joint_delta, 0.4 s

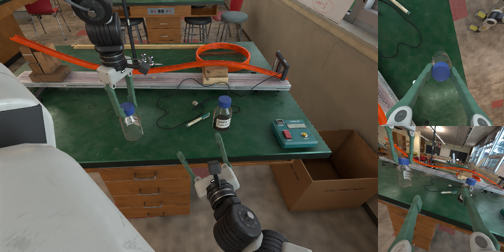R joints 87 -3 -118 94 39 -39 -142, 474 292 119, 54 83 -12, 81 -47 35, 110. L joints 5 131 -7 116 -46 22 -123, 414 563 163, 0 0 -100, -95 -30 0, 45. Torso joints 495. Camera 162 55 586, 54 48 -69, 67 -74 0

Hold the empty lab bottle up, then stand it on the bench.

L527515498500487528498490
